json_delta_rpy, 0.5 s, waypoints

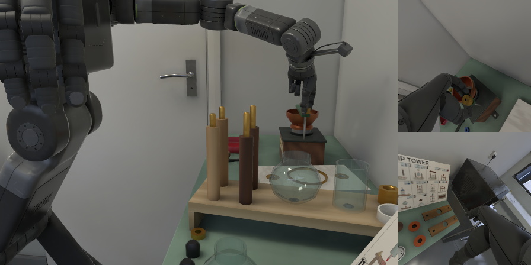R 289 -501 348, 0 0 -100, 50 -87 -1, 96, tips 15 -12 123, 21 106 124, 4 106 125, -13 107 122, -28 104 102. L 588 217 185, -2 6 -100, -26 -96 -5, 30, tips 15 -24 124, 23 -69 125, 6 -70 125, -10 -40 61, -22 -40 56. Base. Camera 440 -759 377, -15 95 -26, 99 15 -3

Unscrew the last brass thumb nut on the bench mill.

{"right": {"position": {"x": -0.7, "y": 1.0, "z": 0.7}, "rotation": {"roll": -0.1, "pitch": 0.0, "yaw": 0.0}}, "left": {"position": {"x": -0.6, "y": 1.4, "z": 0.4}, "rotation": {"roll": -0.7, "pitch": 0.1, "yaw": -63.6}, "grip": 0.32, "thumb": {"thumb_x": 0.1, "thumb_y": 0.3, "thumb_z": 0.0}, "index": {"index_x": 0.4, "index_y": 0.3, "index_z": 0.0}, "middle": {"middle_x": 0.0, "middle_y": -0.3, "middle_z": 0.0}, "ring": {"ring_x": 0.1, "ring_y": -0.5, "ring_z": 4.6}, "little": {"little_x": 0.2, "little_y": 0.5, "little_z": 3.3}}}
